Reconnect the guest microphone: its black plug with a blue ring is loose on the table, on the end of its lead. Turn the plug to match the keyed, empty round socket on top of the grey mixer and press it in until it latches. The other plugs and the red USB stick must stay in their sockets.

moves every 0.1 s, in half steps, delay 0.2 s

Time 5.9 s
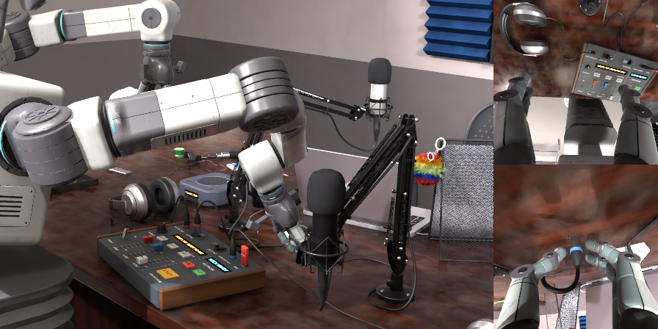C515 R533662673539588526455493589029t500477645i512522646m488522646e507560578 L452598710500600500566500425126t500575645i512426647m488426647e363553738

hold
hold
R497496499t500503500i500497500m500497500
R495496497t500505500i500496500m500496500
Rt500505500i500495500m500495500
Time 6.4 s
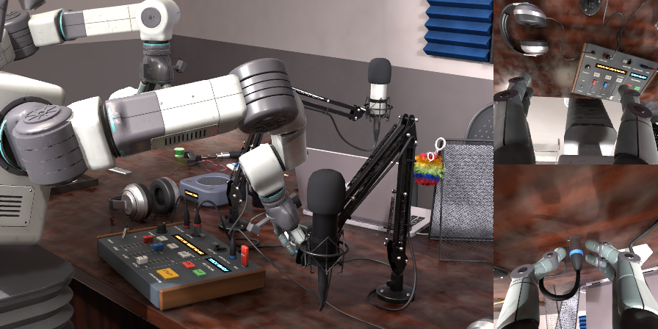C515 R533663673539588526455493589029t500477645i512522646m488522646e507560578 L452598710500600500566500425126t500575645i512426647m488426647e363553738

Rt500505500i500495500m500495500
Rt500505500i500495500m500495500
Rt500505500i500495500m500495500
Rt500505500i500495500m500495500
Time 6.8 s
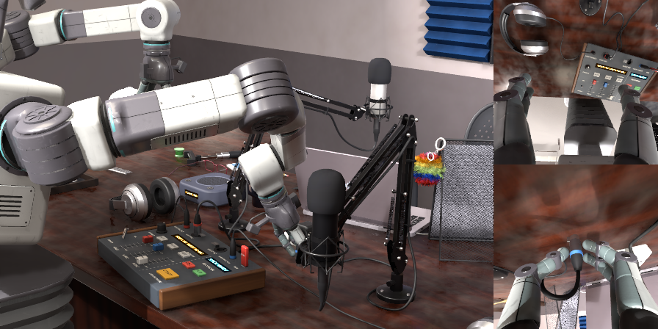C515 R532662672539588526455493589019t500482645i512518646m488518646e507559577 L452598710500600500566500425126t500575645i512426647m488426647e363553738

Rt500499500i500501500m500495500
Rt500499500m500495500
Rt500502499i500498499m500499500
Rt500515494i500489496m500493497
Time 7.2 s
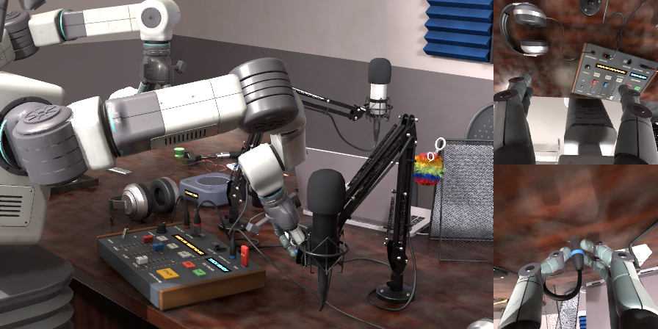C515 R532662672539588526455493589013t500484646i512516647m488512647e507559577 L452598710500600500566500425126t500575645i512426647m488426647e363553738

Rt500524489i500482493m500487493
Rt500523488i500481492m500485492
Rt500521490i500480492m500487494
Rt500520489i500478491m500489495
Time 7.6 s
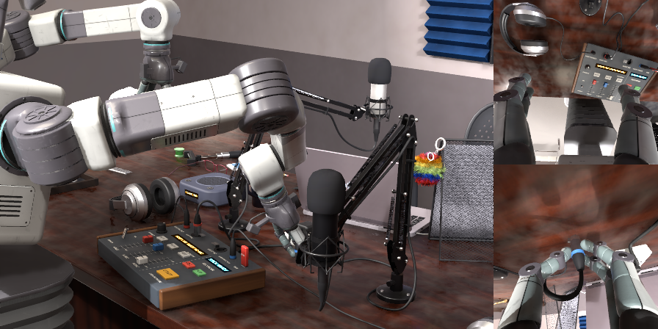C515 R532662672539588526455493589007t500488645i512515647m488509646e507559577 L452598710500600500566500425126t500575645i512426647m488426647e363553738

Ri500477490
R497494499t500520489i500479491m500489494
R492474496t500519490i500480492m500490495
R487446492
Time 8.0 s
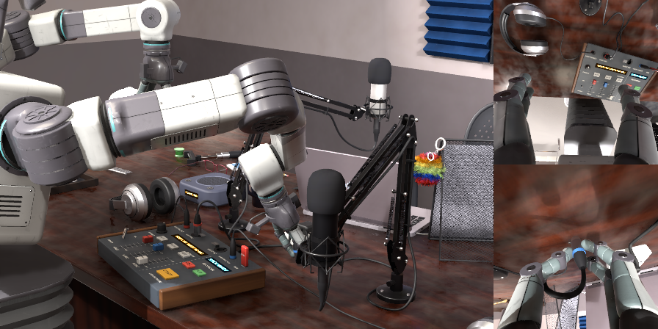C515 R532662672539588526455493589004t500489644i512516647m488506644e507559577 L452598710500600500566500425126t500575645i512426647m488426647e363553738

R475430489494488502500
R463432489489472504500
R456446493484456508500t500520489i500479491m500489495
R454462496482448508500t500523487i500476489m500487493e504508480
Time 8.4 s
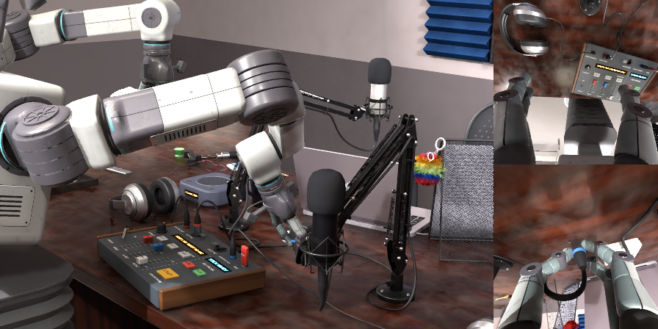C515 R530654671538589527453494588004t500490644i512516647m488506644e507555574 L452598710500600500566500425126t500575645i512426647m488426647e363553738

R453470497482440510500
R452474495484440509500t500519491i500480492m500490496
R452474495488438508500t500520489i500479491m500490495
R451476497490438509500t500519490i500480492m500491496
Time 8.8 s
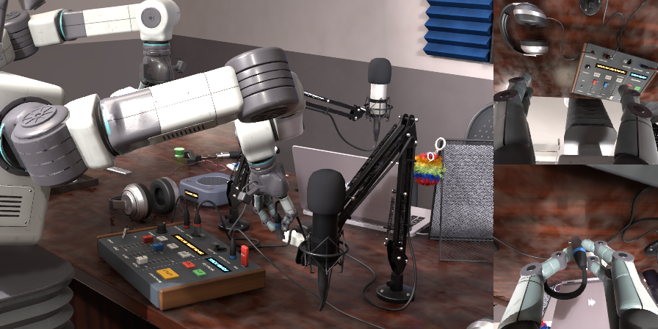C515 R521646670524593526425500567004t500490644i512516647m488505643e507554568 L452598710500600500566500425126t500575645i512426647m488426647e363554738

R451480497492440509500
R451482497495440510500e507528496
R452484495497438509500e505520496
R452486495501438510500e503510501
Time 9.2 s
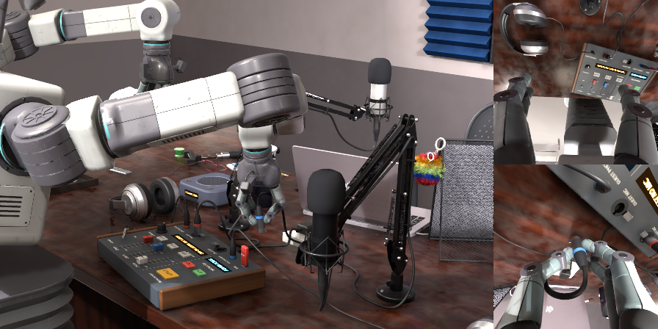C515 R509641669505597526403498524004t500490644i512516647m488505644e508557564 L452598710500600500566500425126t500575645i512426647m488426647e363553738

R451488497503438510500e501502502
R451490497506438511500e501504504
R453492497509440510500e501506504
R453496497512442511500e501506504
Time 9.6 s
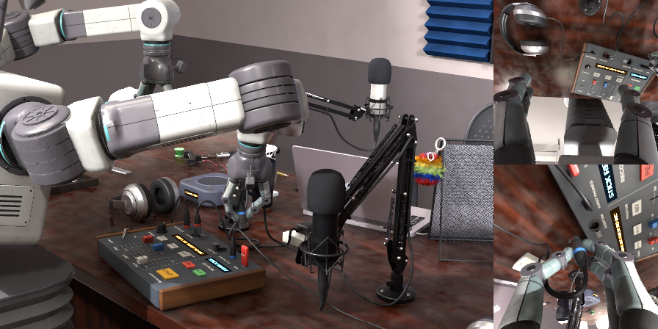C515 R500639669489596524401492486004t500490644i512516647m488505644e508557563 L452598710500600500566500425126t500575645i512426647m488426647e363553738

R459510497511450509500
R467532496509460508500e505522515
R480546498506476504500e504518524
R492550501
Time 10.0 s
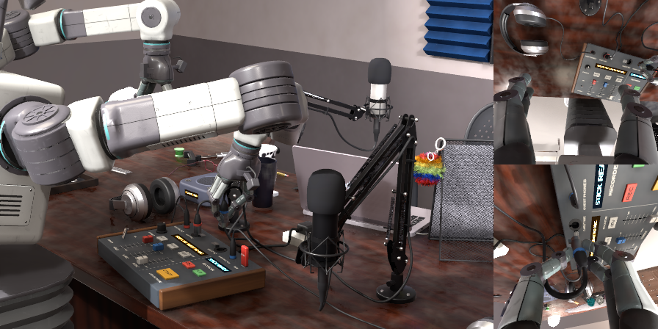C515 R491639668473593523415488448004t500490644i512516647m488505644e508558563 L452598710500600500566500425126t500575645i512426647m488426647e363553738

R497534499
hold
hold
hold
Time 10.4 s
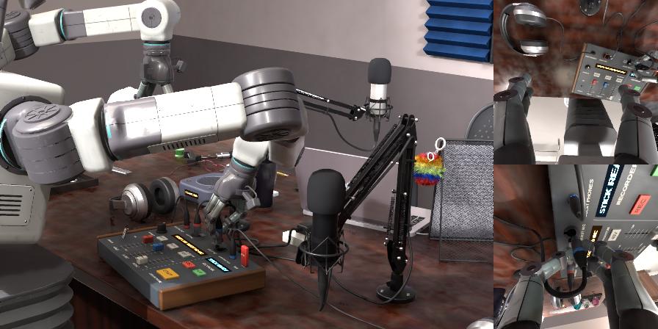C515 R489649668468592522421488439004t500490644i512516647m488505644e509561566 L452598710500600500566500425126t500575645i512426647m488426647e363553738

hold
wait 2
R503498501495498497500
R505500503491496497500
R506502504488496496500
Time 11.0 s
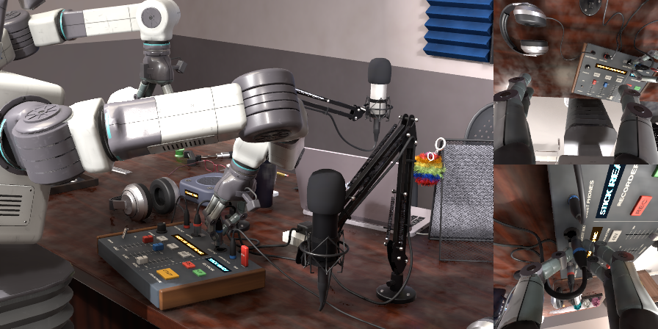C515 R489649668468592522421488439004t500490644i512516647m488505644e509561566 L452598710500600500566500425126t500575645i512426647m488426647e363553738

R505504503488496496500
R503504501
R500502500497498499500
R497502499
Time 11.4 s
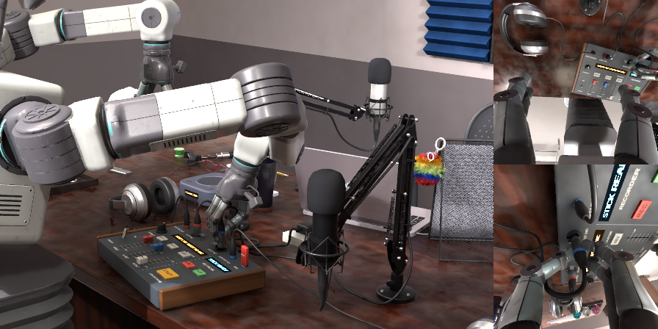C515 R490650668470594515423485438004t500490644i512516647m488505644e508560572 L452598710500600500566500425126t500575645i512426647m488426647e363553738

hold
hold
hold
hold
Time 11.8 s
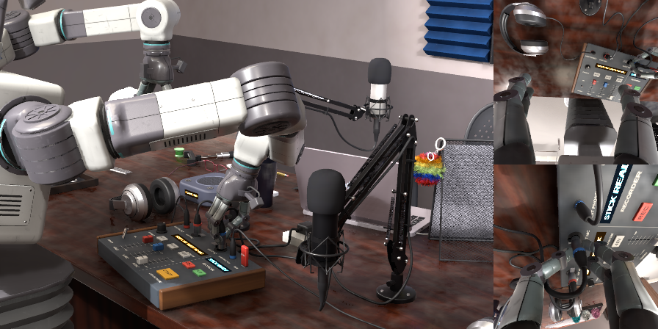C515 R490651668471595513423485438004t500490644i512516647m488505644e508560573 L452598710500600500566500425126t500575645i512426647m488426647e363553738

R497498499500504500500
R497500499498508501500
R497500499
R496500501
R496500501
R497502499
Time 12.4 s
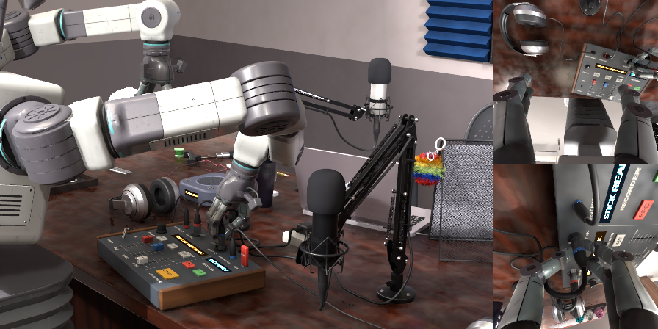C515 R490652668471595514421484441004t500490644i512516647m488505644e508560573 L452598710500600500566500425126t500575645i512426647m488426647e363553738

R497502499
R497502499
hold
R499498498
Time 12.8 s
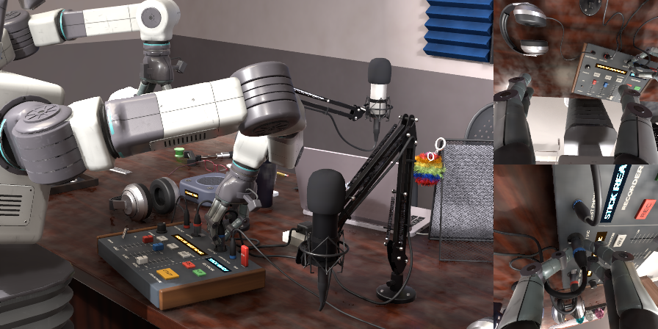C515 R490652669471595513421484441004t500490644i512516647m488505644e508560573 L452598710500600500566500425126t500575645i512426647m488426647e363553738

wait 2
R497500499
R497502499
R497504499
R498504501
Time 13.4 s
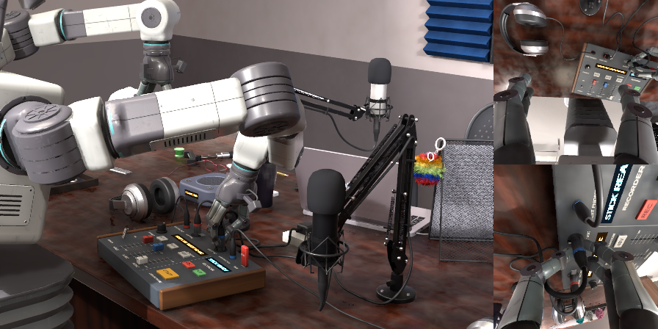C515 R490653669471595514421484441004t500490644i512516647m488505644e508560573 L452598710500600500566500425126t500575645i512426647m488426647e363553738

R497504499
R499504498
R499502498
R499502498t500520489i500478491m500489494
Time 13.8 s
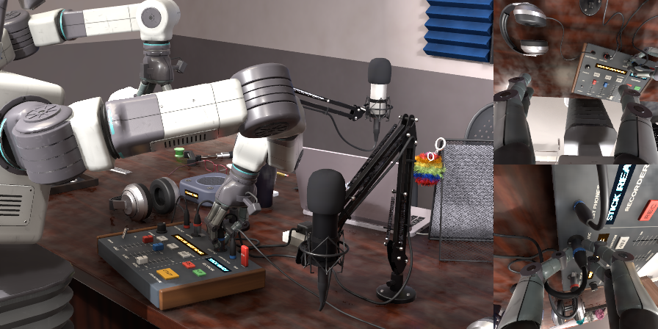C515 R490654669471595513421484441004t500490644i512516647m488505644e508561574 L452598710500600500566500425126t500575645i512426647m488426647e363553738

Rt500523487i500476489m500487493
Rt500525485i500474488m500485492
R499498498t500526484i500473487m500484491
R499494498
R499492498t500526484
R499490496
R499488496
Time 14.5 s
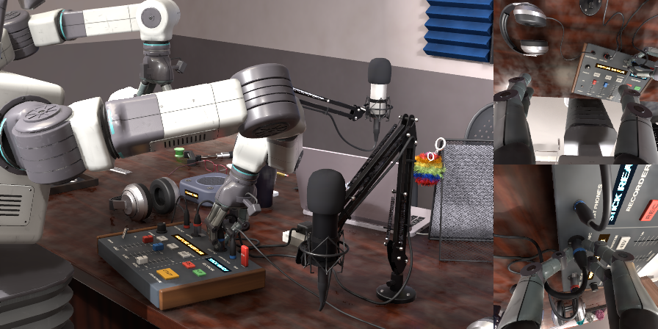C515 R490655669471595513421484441003t500490644i512516647m488504644e508561574 L452598710500600500566500425126t500575645i512426647m488426647e363553738

hold
hold
R499492498502500499500t500523487i500476489m500488494
R499496498t500509495i500487495m500500499
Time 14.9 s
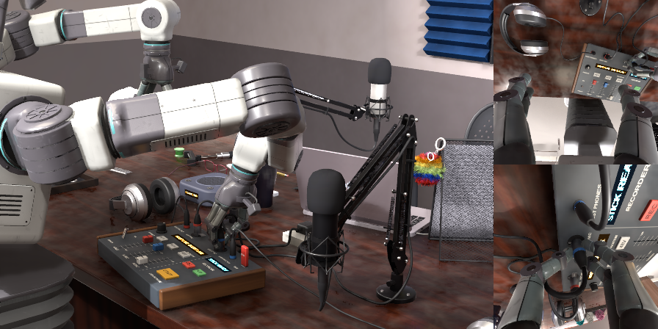C515 R490655669471595513421484441003t500490644i512516647m488504643e508561574 L452598711500600500566500425126t500575645i512426647m488426647e363553738

Rt500493500i500501498m500513502
Rt500487502i500506500m500518503
Rt500486502i500506500m500519503
Rt500487502i500506500m500513502
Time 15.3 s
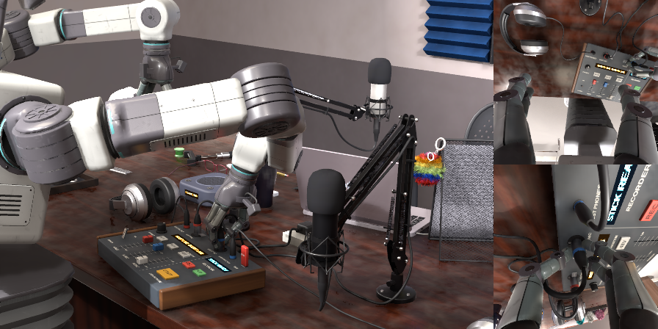C515 R490654669471595514421485441014t500485644i512519646m488513645e508561574 L451598710500600500566500425126t500575645i512426647m488426647e363553738

Rt500491501i500502500m500504501
R497498499
Rm500498500 L497496499
R499496498t500499500
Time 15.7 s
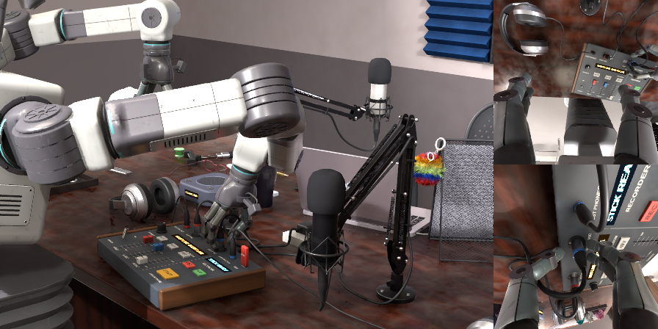C515 R490654669471595514421485441034t500473646i512523647m488524647e508561574 L452598710500600500566500425126t500575645i512426647m488426647e363553738

R502482499t500501500
R506464498t500502500
R508444499t500503500
R514432498e497482490
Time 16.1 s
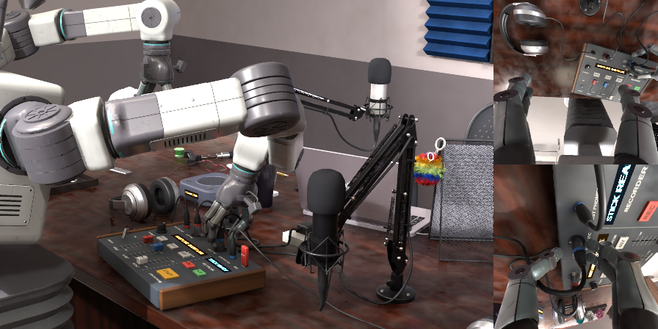C515 R491652668471595514421485441033t500472646i512523647m488523647e508559573 L452598710500600500566500425126t500575645i512426647m488426647e363553738

R522424495t500503499e496480489
R530422494e497482490
R540426493t500502499e496484489
R544436492e499488496
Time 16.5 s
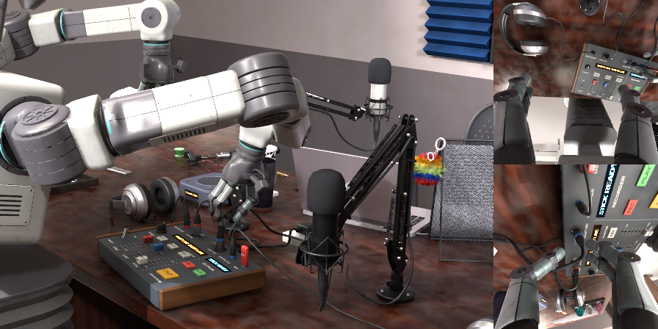C515 R494640668471595514421485441031t500475646i512523647m488523647e507556570 L452598710500600500566500425126t500575645i512426647m488426647e363553738

R542446493e499494498
R532458496
R518476496t500500501
hold
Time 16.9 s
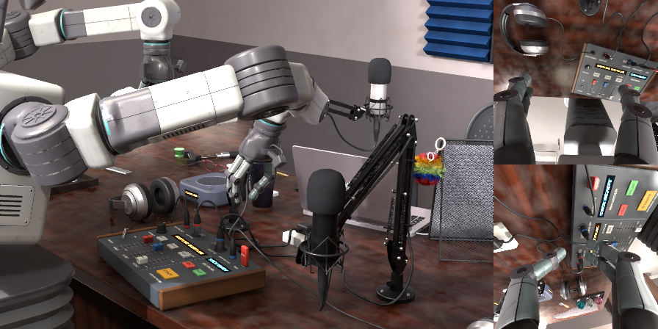C515 R503627667471595514421485441029t500476645i512523647m488523647e507552567 L452598710500600500566500425126t500575645i512426647m488426647e363553738

hold
hold
hold
hold
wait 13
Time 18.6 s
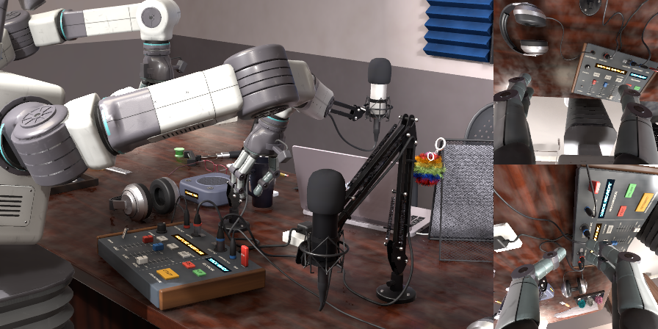C515 R505626667471595514421485441029t500476646i512523647m488523647e506552566 L452598710500600500566500425126t500575645i512426647m488426647e363553738

done
